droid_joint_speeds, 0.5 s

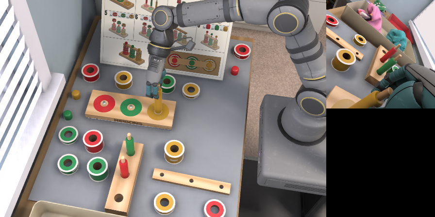R joints 24 28 17 88 33 68 -97, 502 22 896, -5 3 -100, 26 97 2, 14, tips 12 24 104, 20 52 105, 5 48 104. Torso joints 444. Base. Camera 385 718 1848, 8 -56 -83, -99 -16 2

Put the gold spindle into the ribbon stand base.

[-0.32, -0.59, -0.16, 0.77, -0.13, -1.23, 1.61, 1.00, 0.001, 0.009, -0.003, 0.000, 0.000, 0.000, 0.000, -0.003, -0.002, 0.000, 0.000, 0.000, 0.000]
